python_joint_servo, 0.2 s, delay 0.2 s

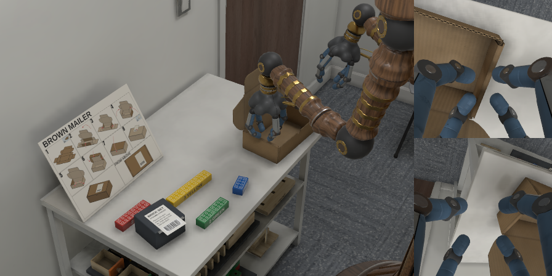R joints 2 7 8 103 17 -100 -84, 632 -249 163, 21 28 -94, 18 93 31, 66, tips 0 -43 179, 43 0 179, 0 43 179, -42 0 179. L joints -30 11 20 94 -4 -103 -10, 604 127 108, 1 0 -100, -95 31 -1, 40, tips 0 31 176, 28 0 176, 0 -28 176, -28 0 175. Torso joints 549. Base. Camera -609 1475 1445, 60 -53 -60, -67 -75 -1
right.servo_j([0.041, 0.119, 0.145, 1.805, 0.303, -1.745, -1.463])
right.gripper.move(0.066)
right.move_thumb(0.000, -0.043, 0.179)
right.move_index(0.043, 0.000, 0.179)
right.move_middle(0.000, 0.043, 0.179)
right.move_ring(-0.042, 0.000, 0.179)
left.servo_j([-0.519, 0.187, 0.356, 1.637, -0.068, -1.802, -0.167])
left.gripper.move(0.040)
left.move_thumb(0.000, 0.031, 0.176)
left.move_index(0.028, 0.000, 0.176)
left.move_middle(0.000, -0.028, 0.176)
left.move_ring(-0.028, 0.000, 0.175)
torso.move(0.549)
base.move(0.000, 0.000, 0.000)

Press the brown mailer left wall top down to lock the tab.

right.move_index(0.042, 0.000, 0.179)
left.servo_j([-0.543, 0.175, 0.381, 1.653, -0.064, -1.810, 0.111])
left.gripper.move(0.050)
left.move_thumb(0.000, 0.035, 0.179)
left.move_index(0.035, 0.000, 0.179)
left.move_middle(0.000, -0.035, 0.179)
left.move_ring(-0.035, 0.000, 0.179)
